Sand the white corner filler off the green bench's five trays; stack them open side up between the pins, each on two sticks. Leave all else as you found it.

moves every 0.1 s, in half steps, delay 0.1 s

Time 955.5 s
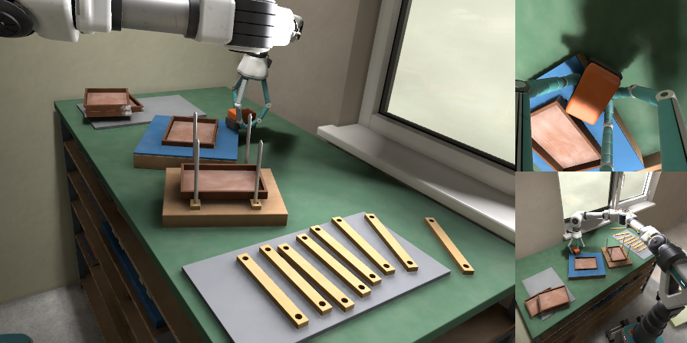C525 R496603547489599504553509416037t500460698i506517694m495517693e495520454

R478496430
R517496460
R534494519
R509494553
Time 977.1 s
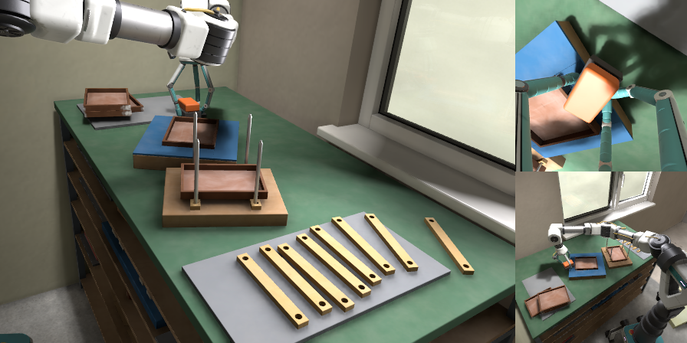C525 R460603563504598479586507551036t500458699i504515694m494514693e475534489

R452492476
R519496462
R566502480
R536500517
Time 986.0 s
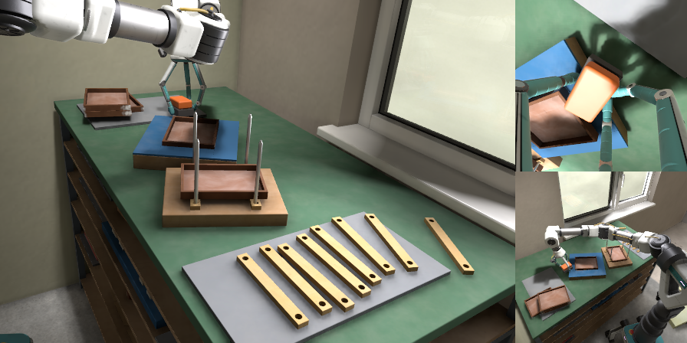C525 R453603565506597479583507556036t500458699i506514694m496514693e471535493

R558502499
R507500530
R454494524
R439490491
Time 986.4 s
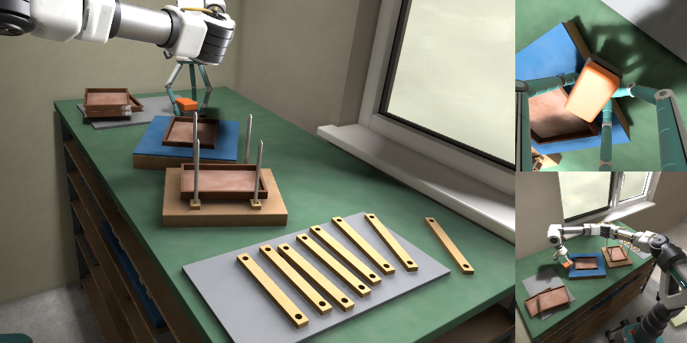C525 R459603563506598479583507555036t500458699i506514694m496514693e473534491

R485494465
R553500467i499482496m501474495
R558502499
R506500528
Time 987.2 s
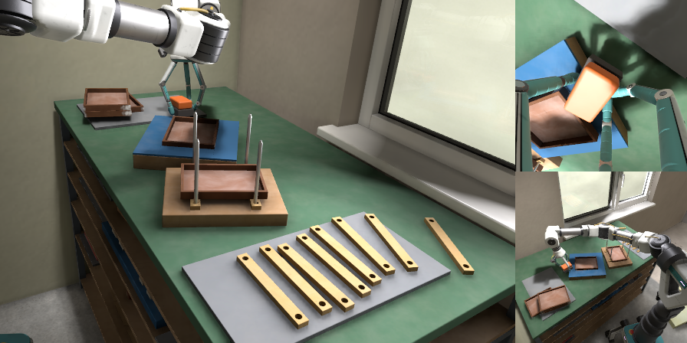C525 R453603565506597478583507556036t500458699i506514694m496514694e471535493

R558502499
R506500528
R454494524
R439488491
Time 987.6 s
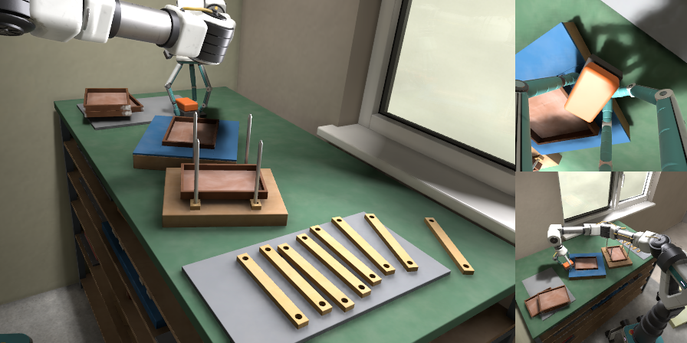C525 R459603563506598479583507555036t500458699i506514694m496514694e474534491

R485494467
R553500467
R566502496
R526500522
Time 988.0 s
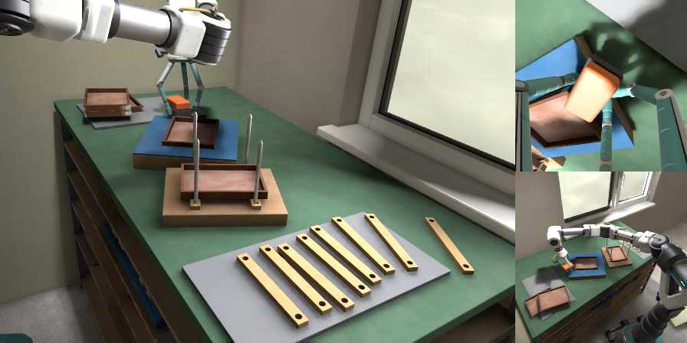C525 R455602562506598479583506556036t500458699i506515694m496514693e474534490

R482494520
R462490497
R486494475500498498500
R525500470
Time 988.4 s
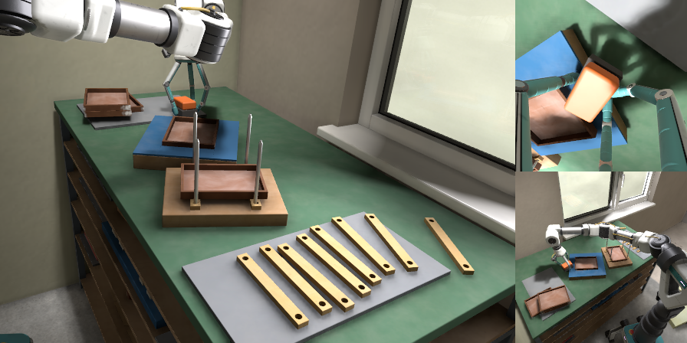C525 R457603565506597479583507556036t500458699i506514694m496514693e472534492

R531502491
R504498520
R478494520
R466488499
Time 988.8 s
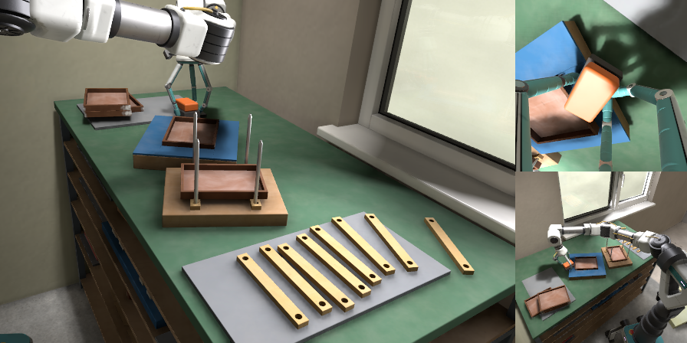C525 R459603563506597478582507556036t500458699i506514694m496514694e474534490

R490494477
R526502472
R531502491
R504498520
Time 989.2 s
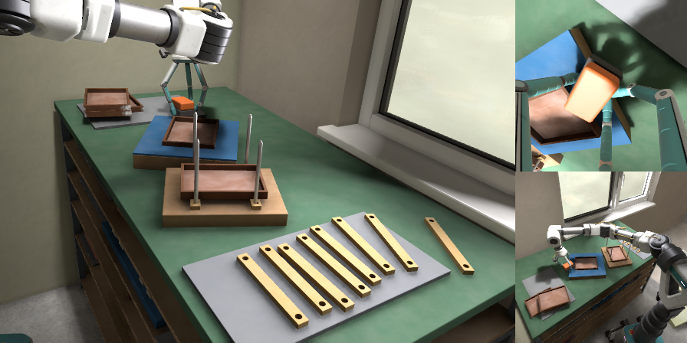C525 R457602562507598479582507556036t500458699i506515694m496514693e474534490

R478492520
R466490499
R490496477
R525502470
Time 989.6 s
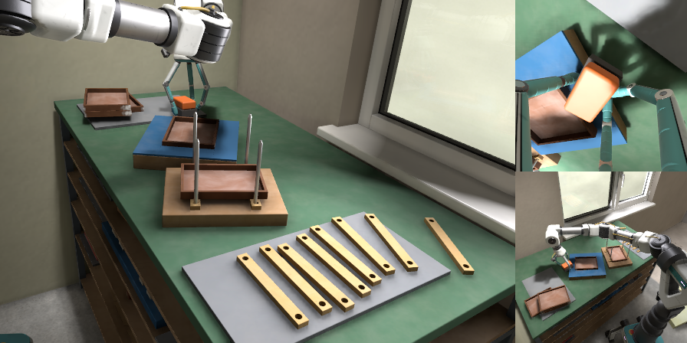C525 R457602564506597478582507556036t500458699i506514694m496514693e472534492

R531502491
R504498520
R478492520
R466488499
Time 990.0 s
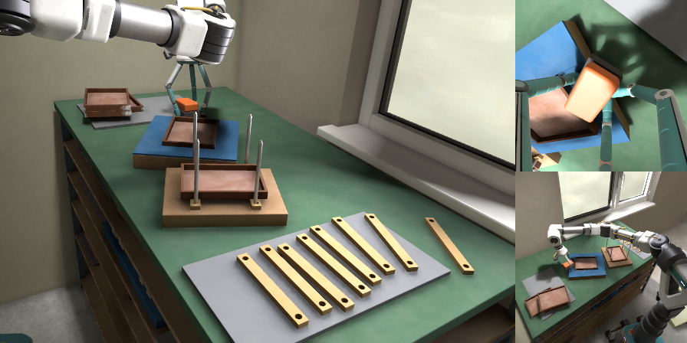C525 R460603563506597478582507556036t500458699i506514694m496514694e474534490

R488494477
R525502470
R538504495506506503500m500473495
R523498528515516511500
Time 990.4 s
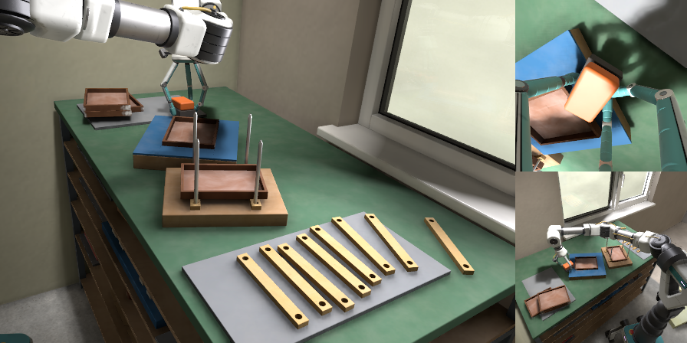C525 R457602562507598479582507556036t500458699i506515694m496514693e474534490

R502492548523522514500
R489488553523524514500
R488492541519518508500
hold
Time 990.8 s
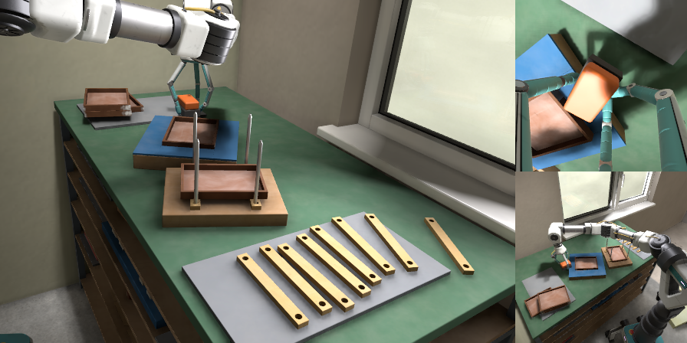C525 R459603569499599488587507549036t500458699i506514694m496514694e475534489

R497494508506504501500
R498494500
hold
hold
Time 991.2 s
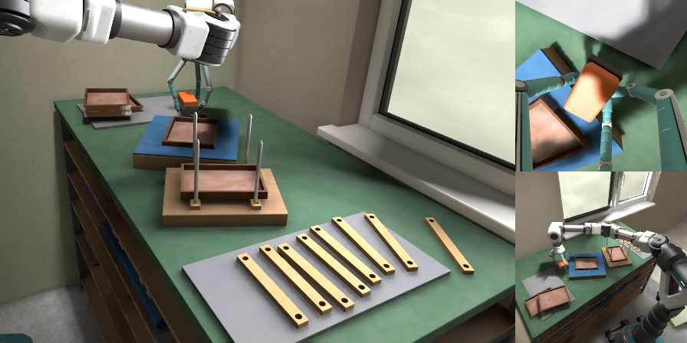C525 R458602572496600493589506545036t500458699i506514694m496514694e475534489

R483496487490490495500
R468496479479480488500
R460498476475476486500
R463498473477478488500
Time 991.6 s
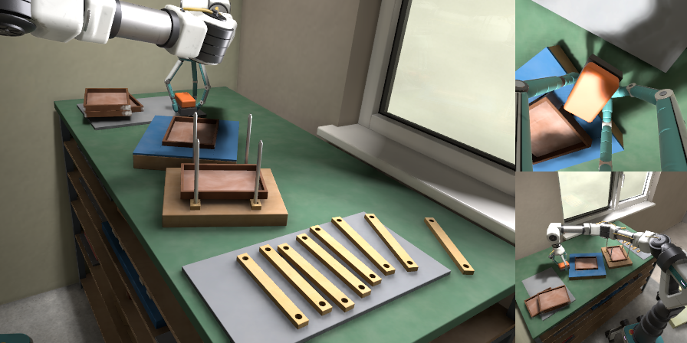C525 R456602570500599486586507550036t500458699i506514694m496514694e474534491

R474496456485486491500e492512505
R487496441
R532500451
R570504478
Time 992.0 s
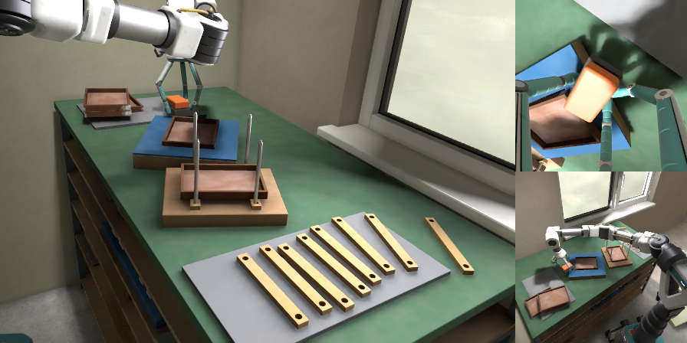C525 R452602563507597479582507556036t500458699i506514694m496514694e471535493

R537500515
R479496532
R441490509
R454492476
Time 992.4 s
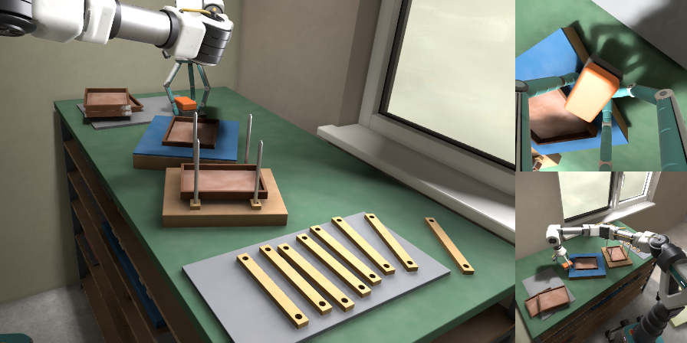C525 R456603565506597478583507556036t500458699i506514694m495514694e472535492

R519498462
R568502480
R537502515
R479498532
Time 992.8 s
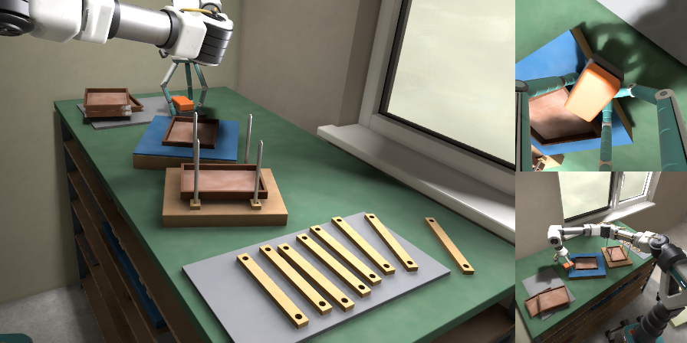C525 R458603562506597479583507556036t500458699i506515694m495514694e474535490

R441490511
R454490476
R519496464
R568502480
